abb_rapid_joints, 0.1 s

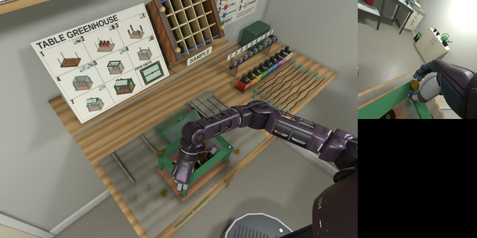R joints 80 23 -75 75 102 -70 -41, 538 21 173, 0 -1 -100, 1 100 -1, 32, tips 12 17 104, 20 61 105, 5 62 106, -8 34 52, -16 29 50. Torso joints 700. Base. Camera 470 301 926, 20 -57 -80, -94 -35 2
MoveAbsJ [80.5,22.8,-75.0,75.5,101.9,-70.2,-41.4], vmax, fine, tool0;
g_MoveTo 31.9;
Set_thumb [12.3,16.9,104.3];
Set_index [20.1,61.0,105.5];
Set_middle [5.4,61.8,105.6];
Set_ring [-8.3,33.9,52.4];
Set_little [-16.4,28.7,50.4];
Set_torso [699.8];
Set_base [0.0,0.0,0.0];

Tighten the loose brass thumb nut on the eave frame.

MoveAbsJ [80.5,22.8,-75.0,75.4,101.9,-70.2,-41.5], vmax, fine, tool0;
g_MoveTo 31.6;
Set_thumb [12.6,16.5,104.8];
Set_index [20.1,61.6,105.5];
Set_middle [5.3,62.6,105.5];
Set_ring [-8.4,33.9,52.1];
Set_little [-15.9,28.9,50.8];
Set_base [0.2,0.1,0.0];
